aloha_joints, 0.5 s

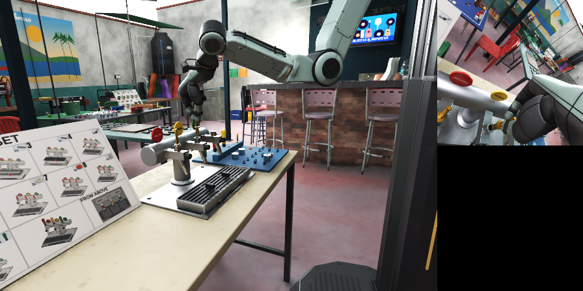R joints -33 18 94 -40 -99 51, 596 176 1030, -6 -17 -98, 84 -54 4, 0, tips 20 47 148, 22 68 150, 9 54 76, -14 51 68. Torso joints 824. Base. Camera 261 948 1149, 31 -92 -25, -95 -31 -4
[-0.567, 0.315, 1.633, -0.697, -1.720, 0.891, 0.00, 0.020, 0.047, 0.148, 0.022, 0.068, 0.150, 0.009, 0.054, 0.076, -0.014, 0.051, 0.068, 0.824, 0.000, 0.000, 0.000]

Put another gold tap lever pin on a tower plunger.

[-0.582, 0.310, 1.607, -0.718, -1.696, 0.921, 0.00, 0.021, 0.058, 0.145, 0.024, 0.057, 0.146, 0.009, 0.054, 0.076, -0.014, 0.051, 0.068, 0.824, 0.000, 0.000, 0.000]
